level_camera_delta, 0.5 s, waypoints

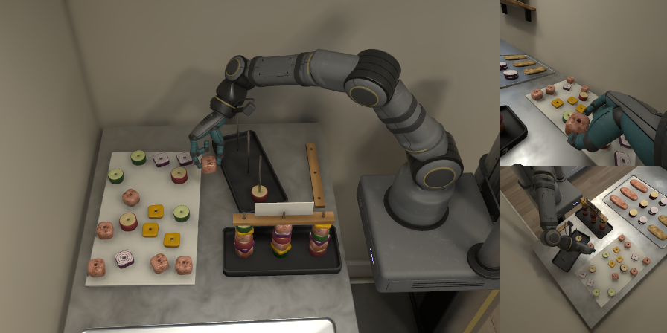R -87 928 835, 12 87 -48, -97 -1 -25, 17, tips 13 18 104, 13 59 105, 5 36 56. Base. Camera 1055, 1 75 66, 100 -1 0

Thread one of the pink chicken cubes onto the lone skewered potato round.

R608439498499492499485t501513497i502489497m500501497 B500500500
